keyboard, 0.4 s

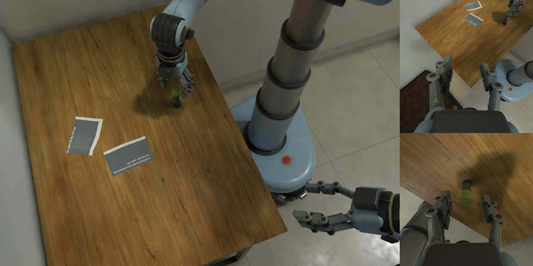R -71 827 572, 1 100 0, -91 1 41, 60. L 205 664 188, -75 60 28, 41 9 91, 56. Camera 1670, 0 89 46, 100 0 0

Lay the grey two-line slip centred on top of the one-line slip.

R> a26 r26 s33 e9 j1 z35
